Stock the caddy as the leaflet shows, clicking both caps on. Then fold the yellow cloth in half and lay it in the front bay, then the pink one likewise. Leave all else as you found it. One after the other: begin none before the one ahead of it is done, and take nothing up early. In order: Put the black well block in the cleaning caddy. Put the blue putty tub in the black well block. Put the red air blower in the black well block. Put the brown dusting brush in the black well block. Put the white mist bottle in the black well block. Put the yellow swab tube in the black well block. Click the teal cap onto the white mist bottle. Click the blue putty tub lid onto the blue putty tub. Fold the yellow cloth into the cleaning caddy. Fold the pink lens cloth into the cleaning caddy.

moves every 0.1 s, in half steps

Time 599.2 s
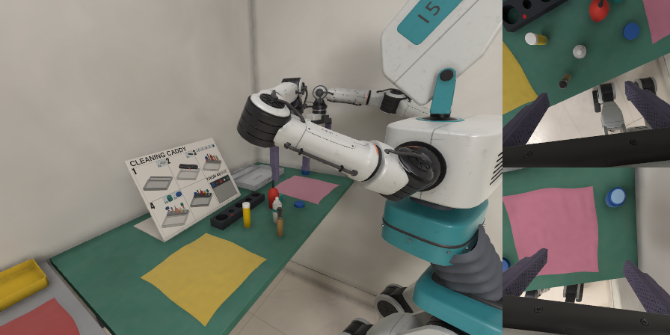C519 R579577539500600500581500559128e648522511 L530570438500600500581500559128e505516369

hold
R500496500 L500496500
R500486500e500486500 L500486500e500486500
R500472500e500470500 L500472500e500470500
R500460500e500460500 L500460500e500460500
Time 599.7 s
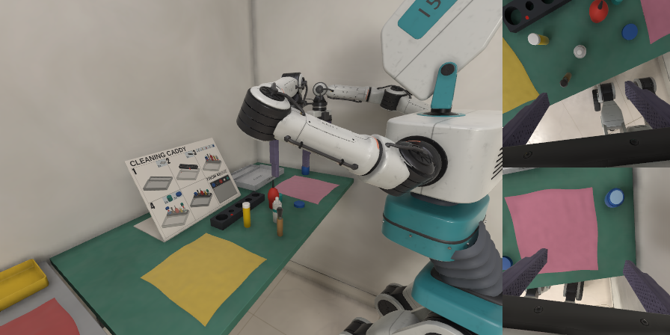C519 R579572539500600500581500559128e648518511 L530566438500600500581500559128e505512369

R500450500e498456498 L500450500e500456502
R500448500e498454498 L500448500e500454502
R500452500e500454498 L500452500e500454500
R500458500e500456500 L500458500e500456500
R500456500e500458500 L500458500e500458500
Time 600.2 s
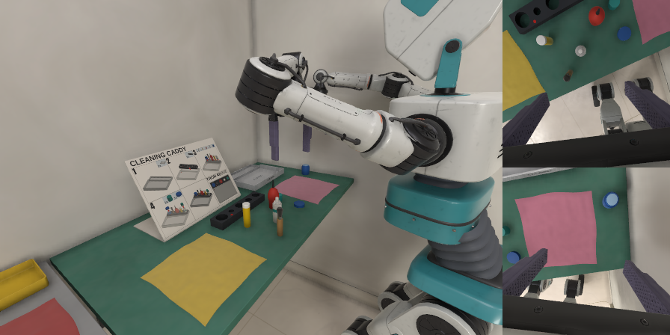C519 R579559539500600500581500559128e647506510 L530552439500600500581500559128e505500369

R500458500e500458500 L500460500e500460500
R500462500e500460500 L500462500e500460500
R500462500e500460500 L500462500e500460500
R500460500e500460500 L500460500e500460500
R500460500e500460500 L500460500e500460500
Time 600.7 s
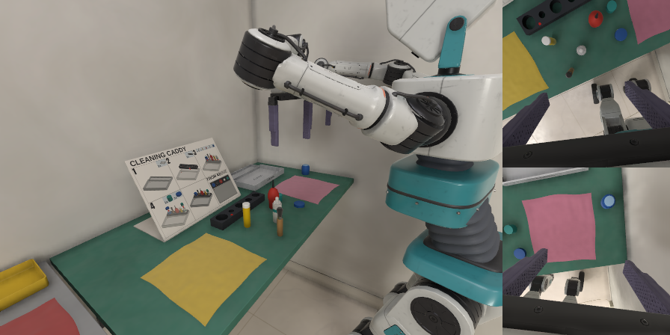C519 R579548539500600500581500559128e647495510 L530541439500600500581500559128e505489369

R500464500e500462502 L500464500e500462500
R500476500e503466503 L500474500e498464498
R500488500 L500488500
hold
hold
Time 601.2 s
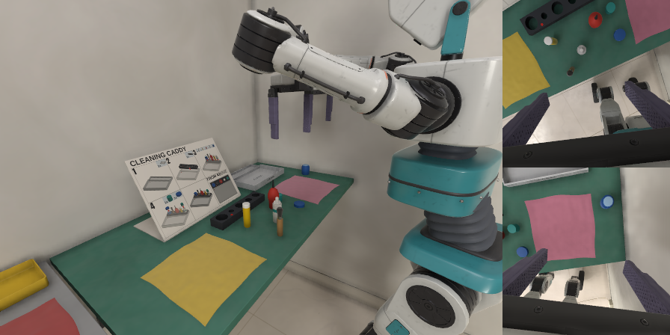C519 R579544539500600500581500559128e648488511 L530537438500600500581500559128e505482369

hold
hold
hold
B501500504
B502500513
B503500524
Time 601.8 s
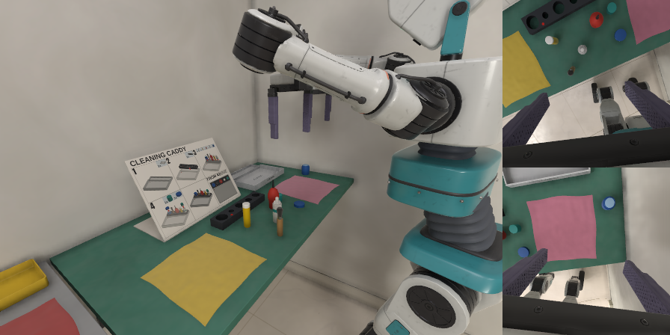C519 R577543539500600500580500560128e646488511 L530537437500600500580500560128e505482367

R498500498 L500500498 B504500534
R498500498 B506500543
R498500498 L500500498 B507500552
B508501560
R498500498 L498500498 B509501566
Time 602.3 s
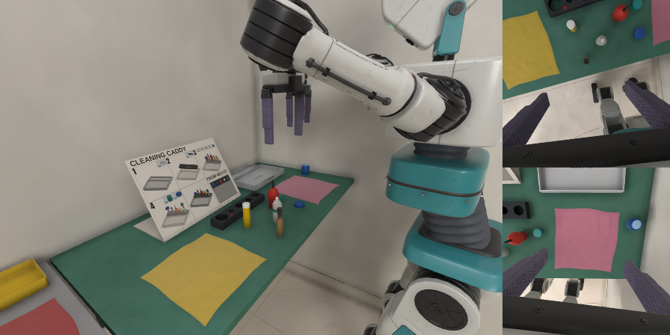C519 R550543529500600500568500573128e623488514 L522537421500600500568500573128e510482347

B510501571
B510500575
B511500578
B511501579
B511501579
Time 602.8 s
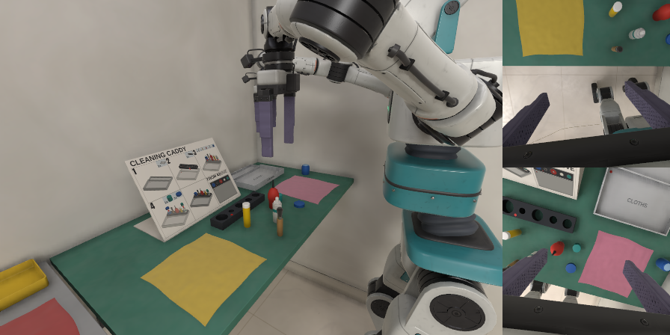C519 R512543505500600500545500590128e585488510 L515537393500600500544500590128e525482319

B510501576
B510501572
B509501568
B508500562
B507500554
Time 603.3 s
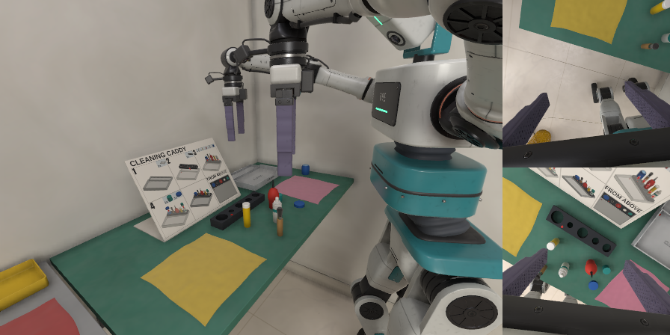C519 R483543472500600500519500598128e553488497 L517537365500600501519499598128e547482297

B506500546
R500500502 B505500537
R500500502 B504500527
L500500502 B502500516
R501500504
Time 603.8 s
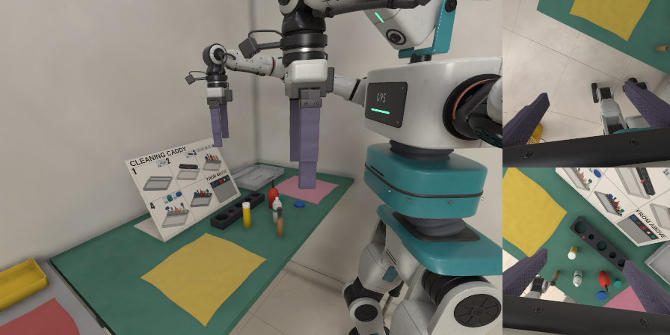C519 R474544455500600500506500600128e539488489 L520537353500600501506499600128e558482289

hold
L500498502
hold
hold
L500500500
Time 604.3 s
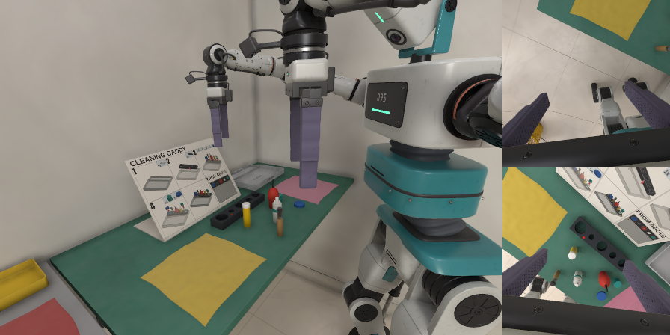C519 R474543455500600500506500600128e540488489 L521537353500600500506500600128e558482289

hold
hold
R503516505500516500500
R506532509500532500500
R507538513500536500500
R506536511500536500460
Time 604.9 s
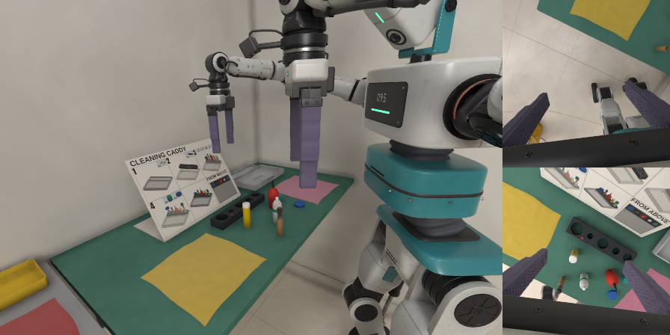C519 R475550457500600500528500596128e540490493 L521537353500600500506500600128e558482289

R506536511500538500460
R506536511500538500460
R506538511500536500500
R506538511500536500500
R506536511500536500479
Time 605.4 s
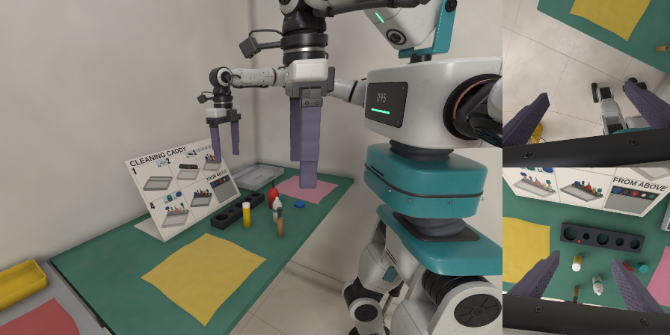C519 R477560460500600501560500580088e541494498 L521537353500600500506500600128e558482289

R505536513498536500500
R506536511498536500500
R506536511500536500500
R506536511500536500500
R506536511500538500500e502508510
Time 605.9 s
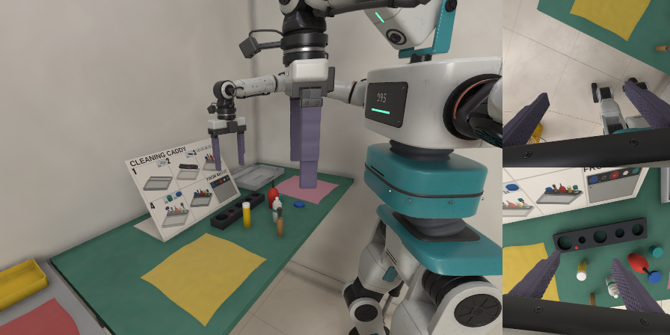C519 R479570463500600500584500555086e543497502 L521537353500600500506500600128e558482289

R507538513500538500500e505506511
R506536511500536500500
R506536511500536500500
R505536511500536500500
R506536511500536500500
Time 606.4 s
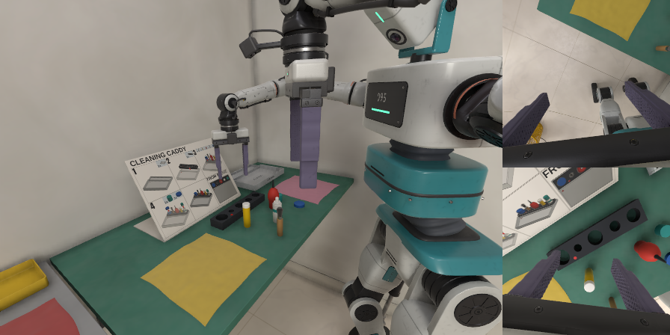C519 R480580466500600500598500522086e543500505 L521537353500600500506500600128e558482289

R506536511500536500500
R506536511500536500500
R506536511500536500500
R506538511500536500500
R506536511498536500500
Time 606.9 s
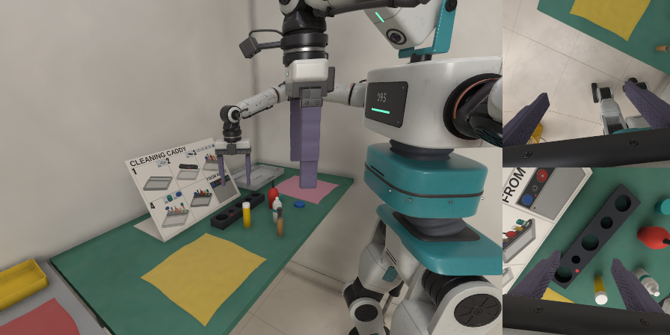C519 R482590469500600500599500487086e544504507 L521537353500600500506500600128e558482289

R506536511498538500500
R506536509500538500500
R504534507500536500500e500506500
R501530506500536500500
R501526504500536500500
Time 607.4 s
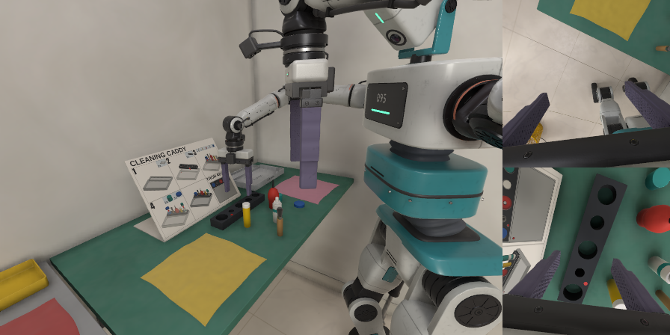C519 R483600471500600500588500453086e544507508 L521537353500600500506500600128e558482289

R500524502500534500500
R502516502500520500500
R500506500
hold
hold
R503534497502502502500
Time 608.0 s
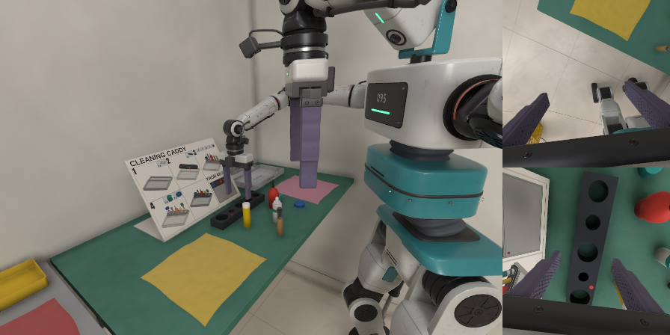C519 R483602472500600500582500443086e544509507 L521537353500600500506500600128e558482289

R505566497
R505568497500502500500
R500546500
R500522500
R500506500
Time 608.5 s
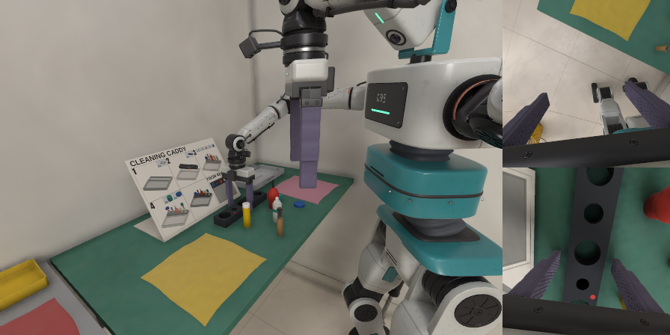C519 R484616471500600500581500441086e542516505 L521537353500600500506500600128e558482289

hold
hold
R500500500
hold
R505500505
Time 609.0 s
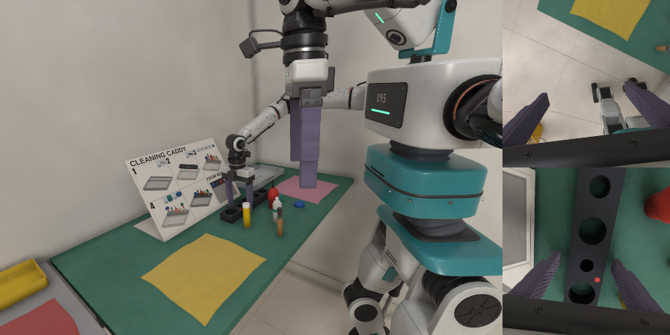C519 R484616471500600500581500441086e542516505 L521537353500600500506500600128e558482289

R514500517
R521500528
R523500532
R523500532
R523500530
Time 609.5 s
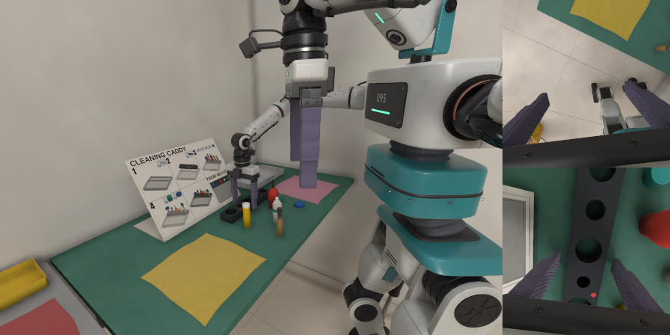C519 R489616478499600500581501441086e547514512 L521537353500600500506500600128e558482289

R519500522
R511500512
hold
hold
R500500498500502500460
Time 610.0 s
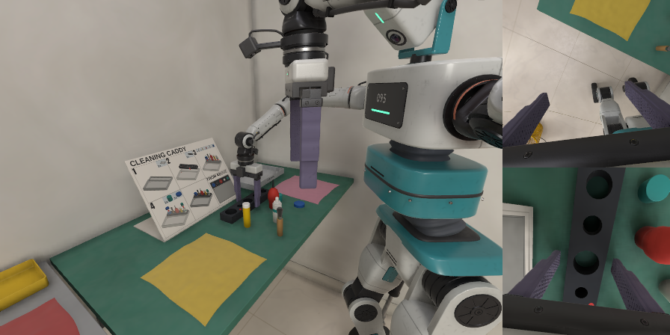C519 R492616481500600500581500441086e549514515 L521537353500600500506500600128e558482289

R500500500500502500460
R500500500500500500460
hold
hold
R500500500500500500460
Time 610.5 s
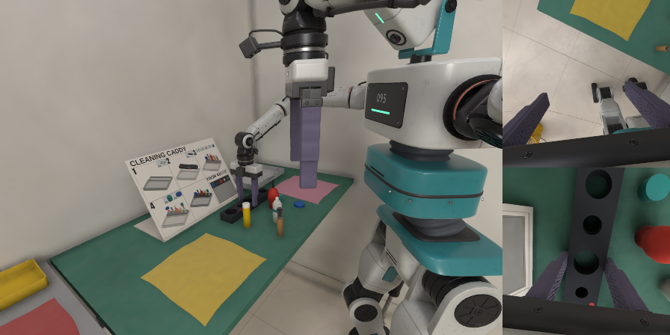C519 R492616481500600500581500441059e549514515 L521537353500600500506500600128e558482289

R500500500500500500490
R500500500500500500490
R500496502500500500490
R506466509
R513430520e524458525
R527418539
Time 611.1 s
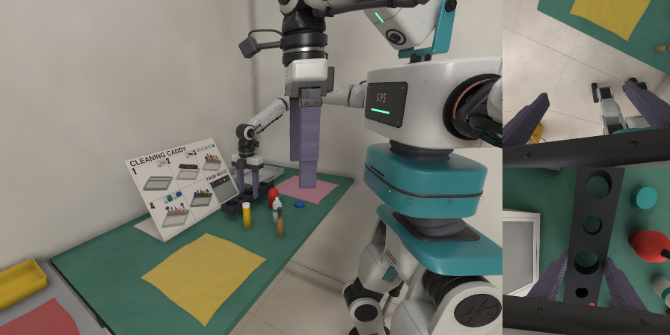C519 R494606484499600500581501441059e552509518 L521537353500600500506500600128e558482289

R542428558
R548438569
R548438569
R548438569
R548436569
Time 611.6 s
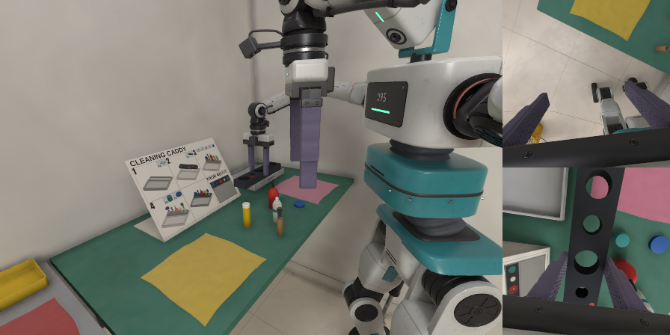C519 R507588502499600500581501441059e571503532 L521537353500600500506500600128e558482289

R548436569
R548438569
R548438569
R545440566
R530460543
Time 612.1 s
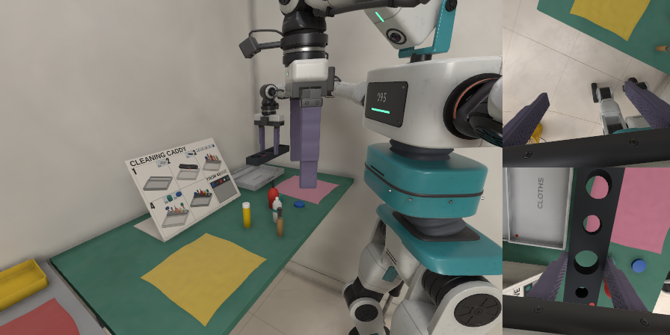C519 R519572520499600500581501441059e591504540 L521537353500600500506500600128e558482289

R512486516
hold
hold
hold
B508500506
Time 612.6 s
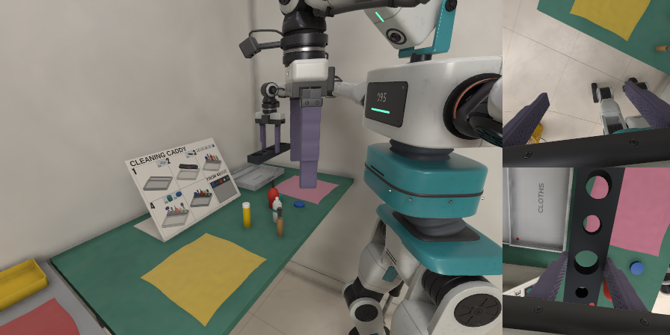C519 R520571521500600500581500441059e593504541 L521537353500600500506500600128e558482289

B523500517
R494500499500500498500 B538501528
B547502535
L497502497 B548502535
B540501529
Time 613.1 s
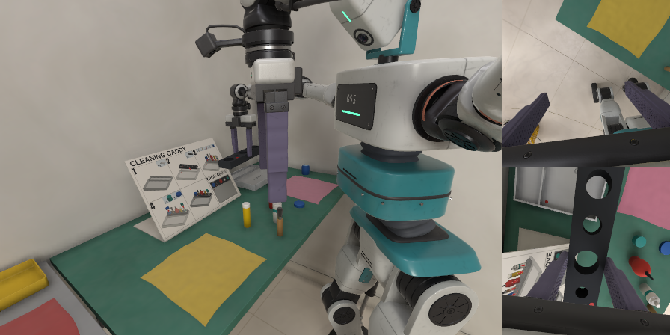C519 R485571509501600500587499450059e559504537 L505537342500600500495500600128e551482284

B525500519
L505498503
hold
hold
hold
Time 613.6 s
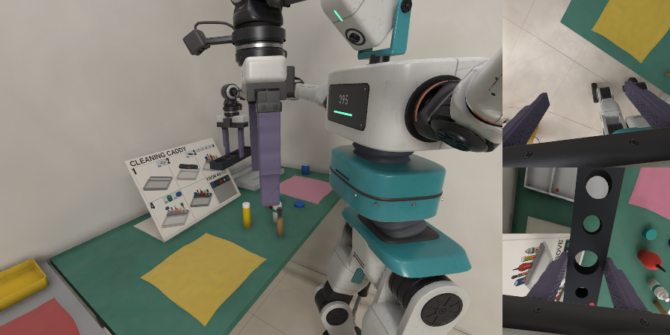C519 R479571507500600500588500452059e548504536 L503537340500600500492500600128e548482282

hold
R500500500
hold
hold
hold
R540498516500502500500
